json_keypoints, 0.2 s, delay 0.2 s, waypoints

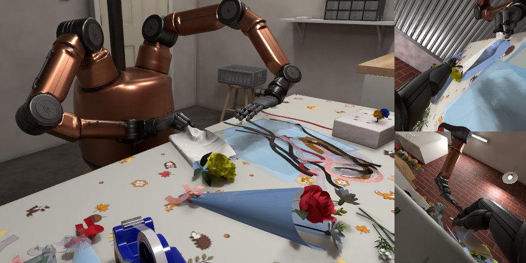R 380 -10 780, 80 44 -41, 37 19 91, 0, tips 11 36 105, 14 44 105, 6 37 57, -8 35 51. L 554 62 811, 1 -41 -91, 1 91 -41, 25, tips 46 -87 62, 22 -120 81, 4 -129 85, -15 -121 82. Camera 1054 -745 1148, -62 70 -35, 74 67 1
{"right": {"points": [284.8, -63.2, 829.8, 376.6, -11.9, 771.1, 383.9, -8.1, 789.3], "thumb": [10.9, 36.4, 105.3], "index": [13.9, 43.5, 105.4], "middle": [5.5, 37.0, 57.1], "ring": [-8.2, 34.6, 51.3]}, "left": {"points": [553.6, 110.5, 920.1, 554.5, 82.0, 801.4, 554.2, 41.1, 819.6], "thumb": [46.2, -87.1, 62.4], "index": [22.1, -120.2, 81.5], "middle": [3.6, -128.7, 85.3], "ring": [-14.6, -121.4, 82.0]}}

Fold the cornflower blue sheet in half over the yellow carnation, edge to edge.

{"right": {"points": [287.0, -60.0, 830.0, 377.9, -10.2, 768.7, 385.5, -6.0, 786.7], "thumb": [13.1, 45.8, 102.8], "index": [15.4, 35.1, 102.2], "middle": [5.5, 37.0, 57.8], "ring": [-8.2, 34.7, 51.3]}, "left": {"points": [553.4, 109.8, 920.1, 554.0, 81.5, 801.4, 553.6, 41.2, 819.2], "thumb": [46.5, -87.1, 62.1], "index": [22.5, -120.1, 80.8], "middle": [3.7, -128.7, 85.4], "ring": [-14.5, -120.8, 82.8]}}
